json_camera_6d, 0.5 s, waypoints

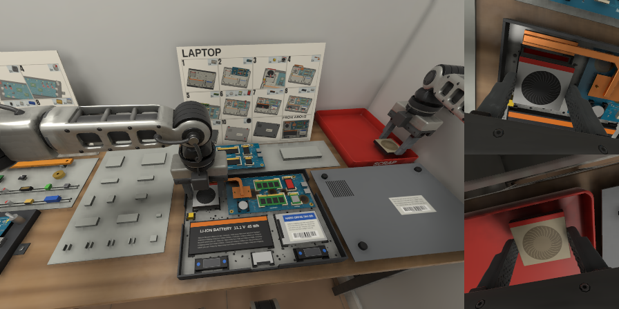R 515 -36 594, 0 70 71, 10 71 -70, 63. L -66 95 458, 0 70 72, 100 -7 7, 63. Base. Head -6 46. Camera 441, 0 -70 -72
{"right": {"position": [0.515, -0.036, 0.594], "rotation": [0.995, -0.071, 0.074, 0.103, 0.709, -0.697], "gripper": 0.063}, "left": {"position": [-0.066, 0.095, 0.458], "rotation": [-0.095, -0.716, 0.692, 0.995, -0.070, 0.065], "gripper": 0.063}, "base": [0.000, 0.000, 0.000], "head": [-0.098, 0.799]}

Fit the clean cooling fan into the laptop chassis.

{"right": {"position": [0.515, -0.027, 0.604], "rotation": [0.995, -0.072, 0.074, 0.103, 0.711, -0.696], "gripper": 0.058}, "left": {"position": [-0.066, 0.094, 0.458], "rotation": [-0.096, -0.715, 0.692, 0.995, -0.070, 0.065], "gripper": 0.058}, "base": [0.000, 0.000, 0.000], "head": [-0.097, 0.798]}
